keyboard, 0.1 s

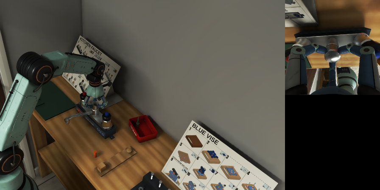R -147 1007 1103, 0 100 0, 16 0 -99, 34, tips 0 -25 132, 21 12 132, -22 12 132. Base. Camera 1125, 7 63 77, 99 -11 0

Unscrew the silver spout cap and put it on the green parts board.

> f1 q12 j1 x15
